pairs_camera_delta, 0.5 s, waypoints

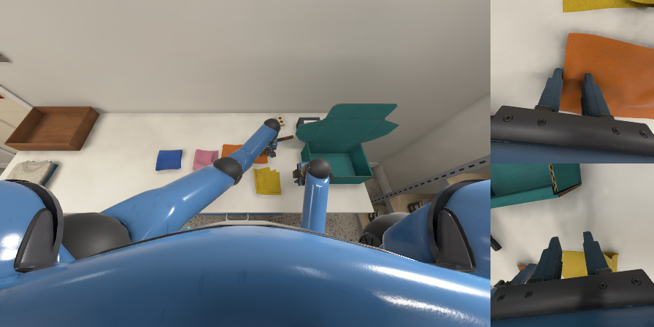R 249 64 777, 0 20 98, 0 98 -20, 34. L 108 -57 915, -3 46 89, -100 -2 -3, 30. Base. Head 0 63. Camera 801, 0 -46 -89

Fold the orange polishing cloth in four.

R: position x=+0 y=-1 z=+1 | L: position x=-7 y=+2 z=+2 rotation rx=+0.0 ry=-0.1 rz=+0.0 grip=-10 | base forward=+0 left=+1 turn_left=+0.0
